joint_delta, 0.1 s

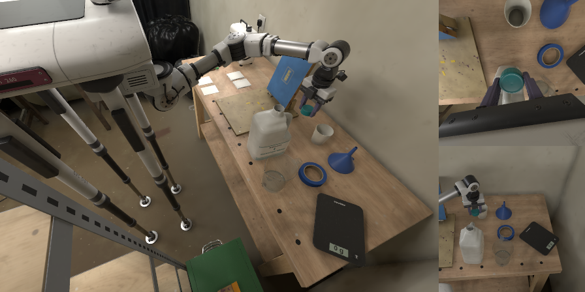R joints -15 104 82 77 77 100 -73, 766 -249 1114, -1 -1 -100, 15 -99 1, 46. Torso joints 688. Camera 222 -635 1624, 23 55 -80, 92 -38 0

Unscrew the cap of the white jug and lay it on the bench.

R501452529497544462670490
